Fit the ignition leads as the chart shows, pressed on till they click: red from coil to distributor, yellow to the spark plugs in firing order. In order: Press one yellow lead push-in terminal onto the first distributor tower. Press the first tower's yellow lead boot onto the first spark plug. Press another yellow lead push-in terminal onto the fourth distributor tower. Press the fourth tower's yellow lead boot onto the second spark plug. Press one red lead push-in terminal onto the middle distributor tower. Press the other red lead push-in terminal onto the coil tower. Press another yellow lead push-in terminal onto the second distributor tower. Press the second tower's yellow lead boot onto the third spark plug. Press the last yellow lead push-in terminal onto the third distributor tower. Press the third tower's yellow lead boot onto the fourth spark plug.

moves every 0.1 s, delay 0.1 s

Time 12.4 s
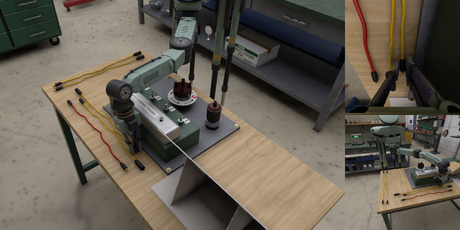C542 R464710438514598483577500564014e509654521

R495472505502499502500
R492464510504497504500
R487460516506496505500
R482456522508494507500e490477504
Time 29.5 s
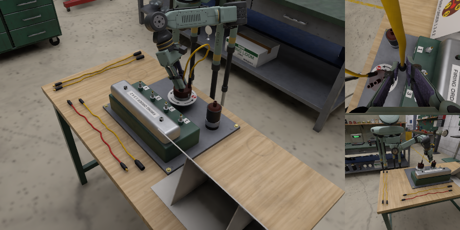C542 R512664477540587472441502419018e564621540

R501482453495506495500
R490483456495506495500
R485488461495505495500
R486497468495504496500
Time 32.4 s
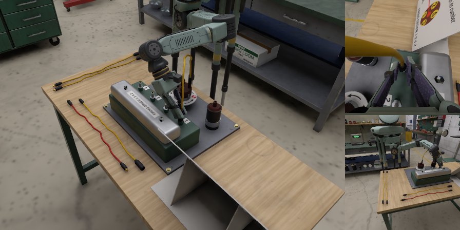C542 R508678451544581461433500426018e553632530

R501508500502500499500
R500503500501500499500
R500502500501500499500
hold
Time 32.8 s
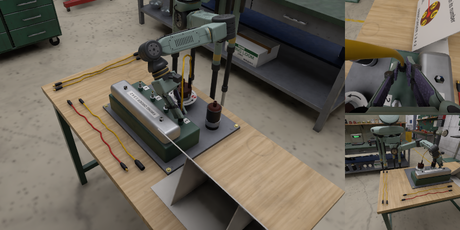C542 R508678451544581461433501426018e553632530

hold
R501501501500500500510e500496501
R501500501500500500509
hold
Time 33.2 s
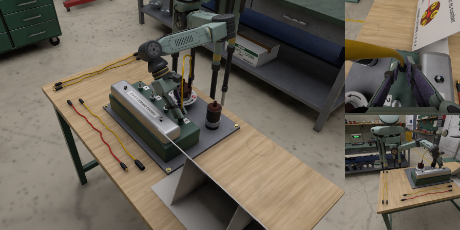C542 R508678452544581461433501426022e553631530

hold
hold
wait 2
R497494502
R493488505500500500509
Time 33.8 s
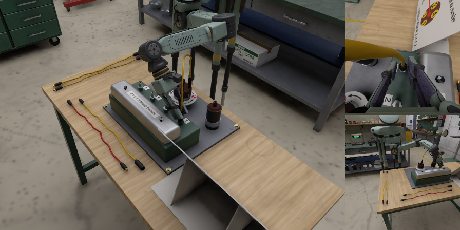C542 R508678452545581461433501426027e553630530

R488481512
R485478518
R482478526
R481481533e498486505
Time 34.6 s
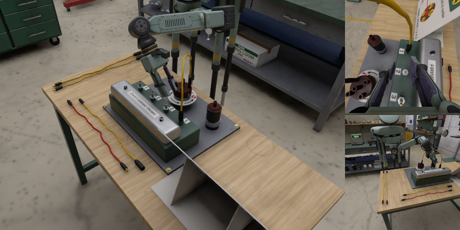C542 R496664474543581461433500426036e552622534

R488496536
R492497527e499494502
R495499515
R498500506
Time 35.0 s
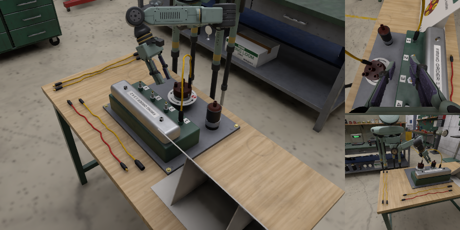C542 R491662488543582461433500426036e552620534

hold
hold
hold
B497497502
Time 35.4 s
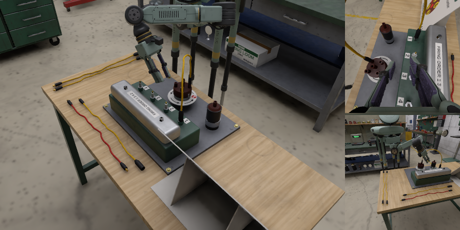C542 R491663488543582462433500425036e552620534

B493492506
B487485512
B482479517
B477474521
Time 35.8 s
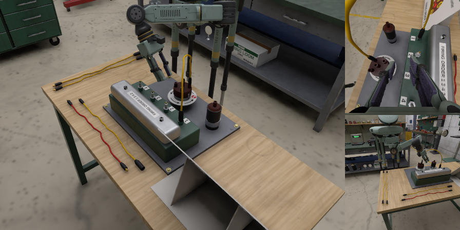C542 R494663493544582463436500423036e553620541

B472469525
B468465528
B466461530
B464457533
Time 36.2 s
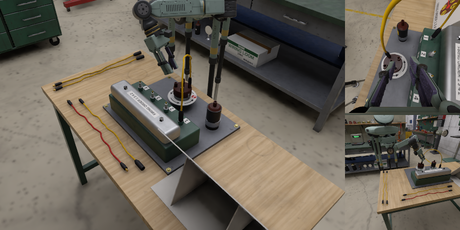C542 R501663507547582467442500419036e557620560

B463456535
B461455536
B460454536
B461454535
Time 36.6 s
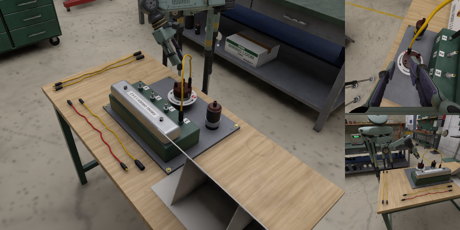C542 R509663526550582472450500413036e558620584

B464457533
B465460532
B468463530
B471467526
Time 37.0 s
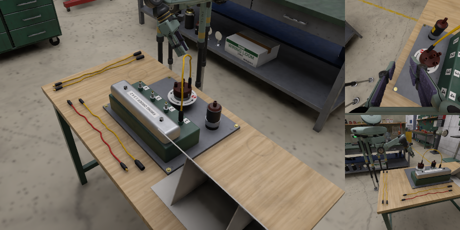C542 R513662544552582476459500409036e558620606

B475471523
B480477518
B485483514
B490490509
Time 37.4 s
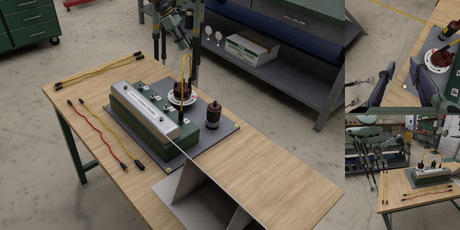C542 R516662555554582479464500407036e557620619

B495495504
B500497502
B502494504
B504489507
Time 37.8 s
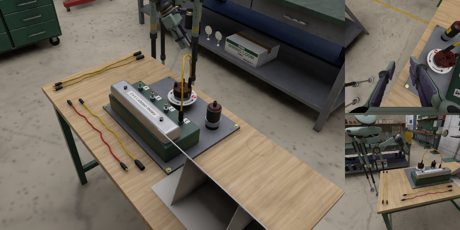C542 R516663556554582480465500406036e556620621

B505483510
B507478513
B508473516
B509469519
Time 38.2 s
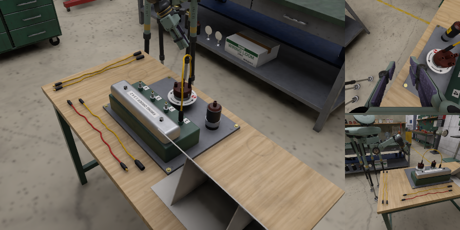C542 R514663556554582482468500405036e551620622

B510466521
B512464523
B513460525
B513458525
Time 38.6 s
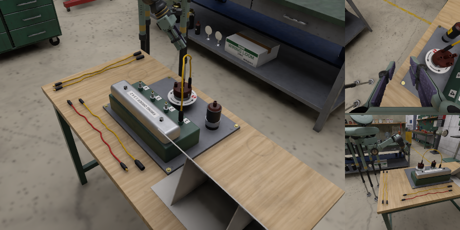C542 R510663554556582486474500403036e543620622

B514456527
B515455528
B515455528
B515454528
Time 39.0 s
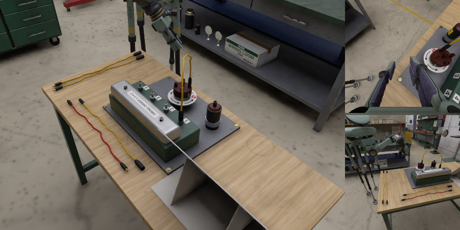C542 R505663552556582490482500402036e533620623

B515455528
B514458526
B513459525
B512462523
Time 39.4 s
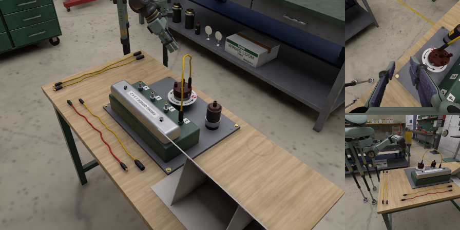C542 R501663549557582494489500401036e523620622

B511464523
B510468520
B509472517
B508476514
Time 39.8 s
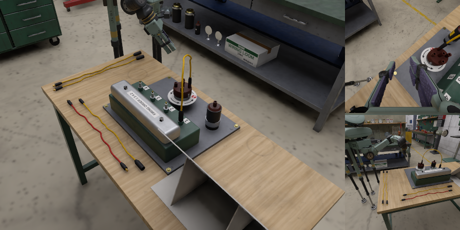C542 R497663547557582498495500400036e516620621

B506481512
R501500500 B504486509
B503491506
hold
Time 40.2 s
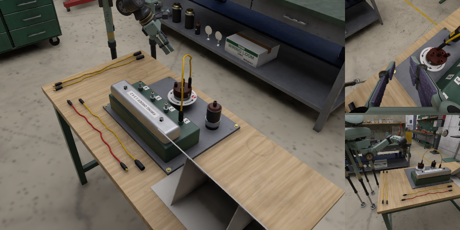C542 R496663546557582499498500400036e512620620

hold
hold
hold
hold
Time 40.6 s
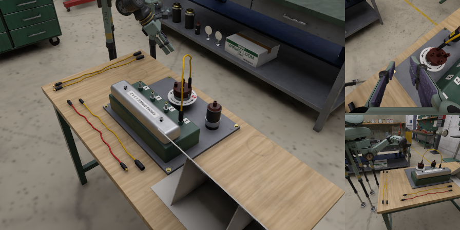C542 R496663546557582499498500400036e512620620

R490502496500503503500
R478505492500505506500
R466508487501508508500
R458511484502510510500e493509480
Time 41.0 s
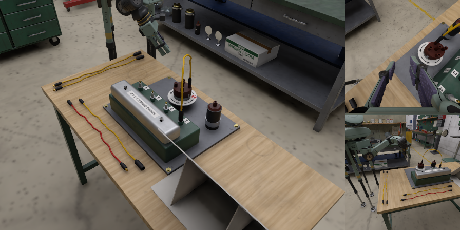C542 R488664543551586496492500400036e511622616

R453513482502512512500e491508479
R451513481502513513500e487500480
R450513481502513513500e486501479
R448513480503513513500e485508475
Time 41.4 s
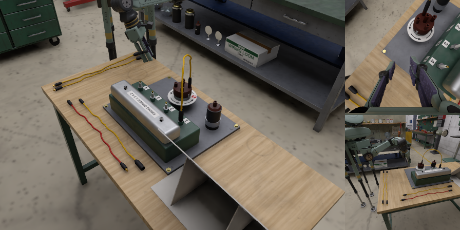C542 R468670535535593492474501403036e506624607

R449514481504512513500e485515473
R448514481505513514500e483518471
R448513481505513513500e481519471
R448513481505513513500e478519471
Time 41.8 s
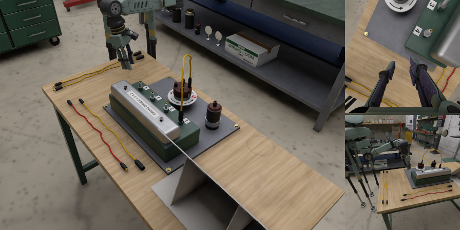C542 R447675527516599494457501410036e499630595

R449514481506513512500e475518472
R451513482506513511500e472518472
R449513481507513511500e467519471
R449513481507512511500e464517473
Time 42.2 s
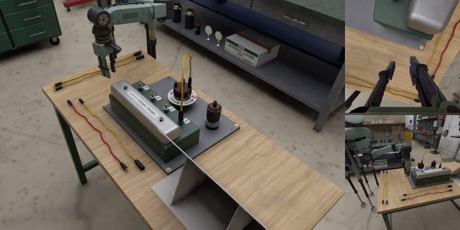C542 R426681519499600502441501419036e487638583

R449514482508513511500
R451514483507512510500
R455515484507511509500
R462518486506509507500
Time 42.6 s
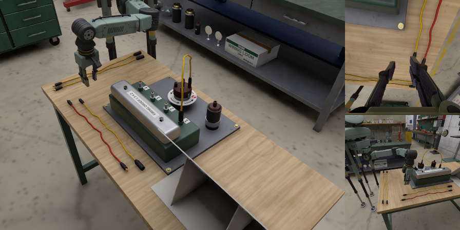C542 R406686512486598515428501431036e469645573

R472523489505507505500e469513490
R483526493502505503500e481512493
R492524496e494512497
R497520499500501501500e501511499
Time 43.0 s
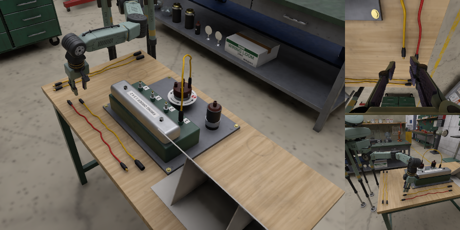C542 R397696509483596521422500437036e459651569

R501512500
hold
hold
hold
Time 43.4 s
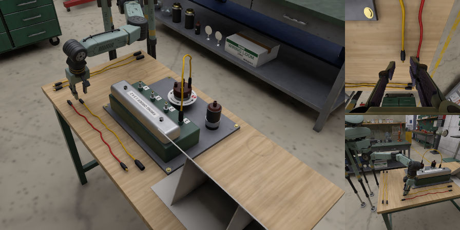C542 R397699509482596521422500437036e459652569

R499507500500499500490
R499516500
R500523500
R500523499
R500519500
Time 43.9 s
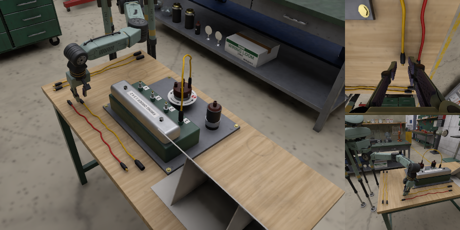C542 R397706509482596521423500436026e460657569

R500512500
R500505500
R500502500
hold
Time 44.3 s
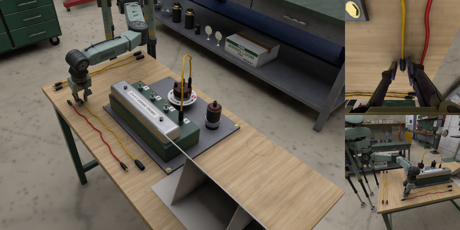C542 R397710509482596521423500436026e460658569

R500501500500500500474
hold
hold
R500501500501500500500
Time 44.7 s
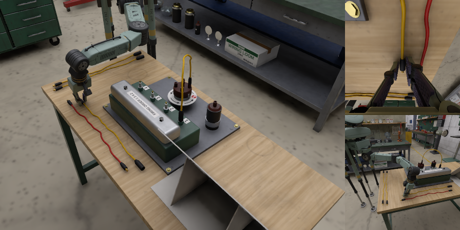C542 R397710509482596521423500436015e460659569

hold
hold
hold
hold
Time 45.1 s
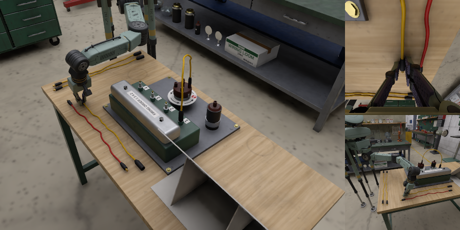C542 R397710509482596522423500436014e460659569

R501493501500500500500e502493500
R501484504
R502475511498501499500
R503472519496501497500
R505473530494502495500
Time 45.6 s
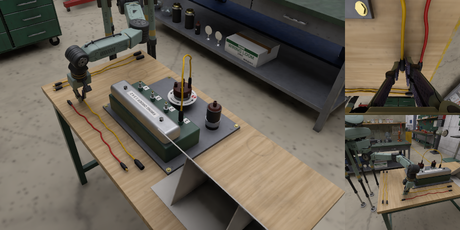C542 R398703512483597520423500437014e465654571

R506474540493502494500e532480512
R507476547492503493500e534478516
R508477550492503493500e531477517
R508477552491503493500
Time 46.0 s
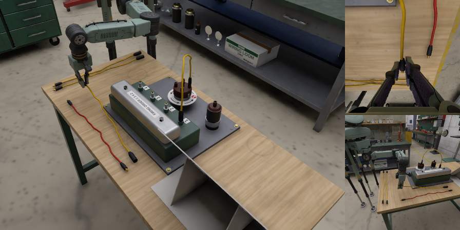C542 R400693528493599508421499439014e478645577

R508476552491503492500
R508477551492503492500e516475515
R508476552491503492500e512472515
R508477551491502493500e510472515
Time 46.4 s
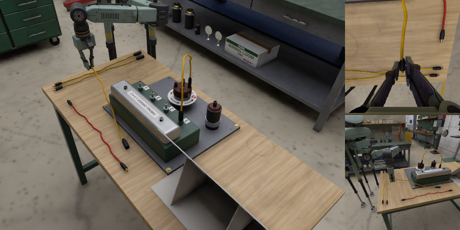C542 R403684550503600494418499443014e486635584

R508477550491502493500e507471515
R508477548491503493500
R510477546490503493500
R516480534490502493500
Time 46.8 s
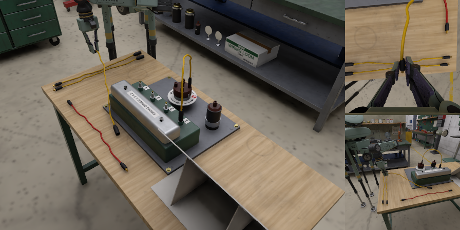C542 R407674570512597479416499446014e489624590

R523484519491502493500
R531489498491503493500e519492521
R538492482490503493500
R543494471489502493500
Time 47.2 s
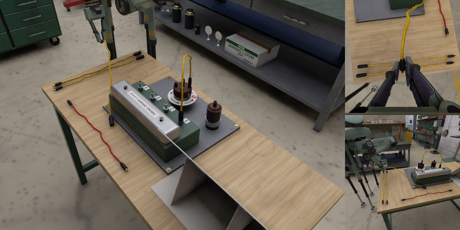C542 R417668575520591465414499450014e497620598

R545496467489502494500
R546496465488503494500
R546496464488503493500e531513533
R547496464488503493500e528512535
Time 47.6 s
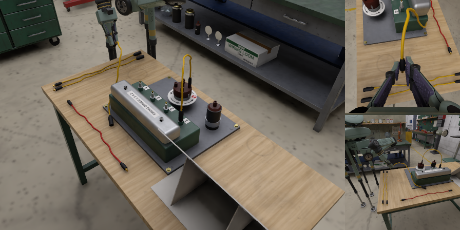C542 R436667562526583450412499453014e510627610

R546496464488503494500e525514535
R545496465488503495500
R546496464488503494500
R546496464488503494500
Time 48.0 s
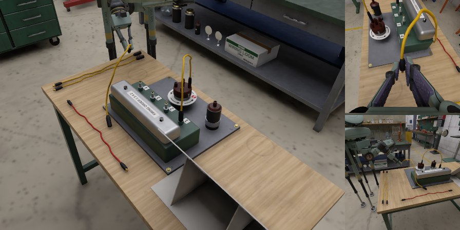C542 R455665547530572437410499456014e519633624

R546496464487503495500
R546495465487503495500
R547495464487503495500e511519527
R546496464487503495500e509517524
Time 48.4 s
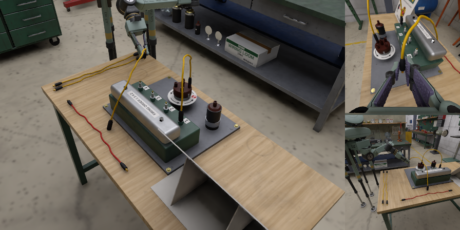C542 R474664533532558425408500460014e525642635

R545496464487503495500e507521518
R546496464487503495500
R545497465488503496500
R543499467488503496500
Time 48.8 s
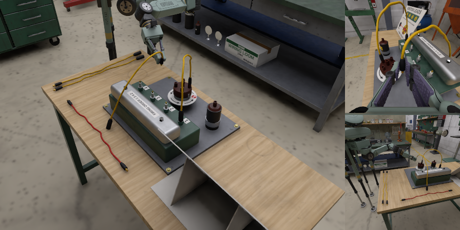C542 R493662518533542416407499464014e527650641

R539503469489503496500
R530511474491502497500
R522518479494501498500
R512523486
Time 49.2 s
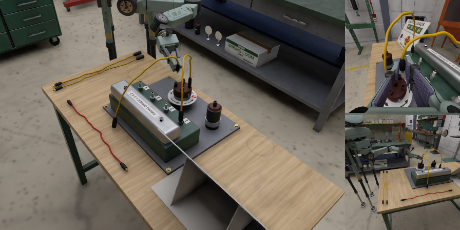C542 R507665506532529410406500467014e527660642

R505523491
R501519496
R500514498
R500507499
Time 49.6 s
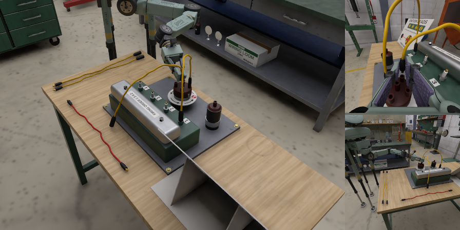C542 R510673503532528409406500467014e527666641

hold
R500500500
hold
R500500500499500500500
